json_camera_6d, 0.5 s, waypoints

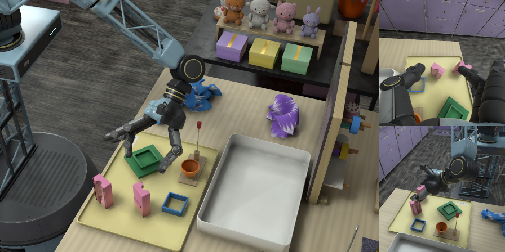R -120 89 1437, -41 91 -4, -90 -39 21, 80, tips 0 -53 176, 30 120 161, 0 50 178, -30 120 161. Base. Camera 2029, 2 -73 -69
{"arm": {"position": [-0.120, 0.089, 1.437], "rotation": [-0.171, -0.122, -0.978, -0.895, -0.395, 0.206], "gripper": 0.080, "thumb": [0.000, -0.053, 0.176], "index": [0.030, 0.120, 0.161], "middle": [0.000, 0.050, 0.178], "ring": [-0.030, 0.120, 0.161]}, "base": [0.000, 0.000, 0.000]}

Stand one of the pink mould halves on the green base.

{"arm": {"position": [-0.111, 0.131, 1.458], "rotation": [-0.588, -0.221, -0.778, -0.568, -0.573, 0.591], "gripper": 0.080, "thumb": [0.000, -0.053, 0.176], "index": [0.030, 0.125, 0.157], "middle": [0.000, 0.050, 0.178], "ring": [-0.030, 0.125, 0.157]}, "base": [0.000, 0.000, 0.000]}
